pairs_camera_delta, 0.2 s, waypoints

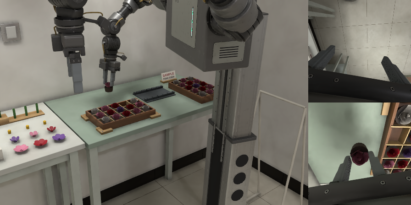R -240 -104 1761, -11 95 29, 77 26 -58, 41. L -197 -58 833, -1 92 40, 33 38 -86, 110. Base. Camera 738, 1 -92 -40

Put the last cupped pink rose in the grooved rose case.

R: position x=+29 y=+13 z=-25 rotation rx=-0.3 ry=-9.5 rz=-4.6 grip=-3 | L: position x=+0 y=+0 z=+0 | base forward=+0 left=+0 turn_left=+0.0
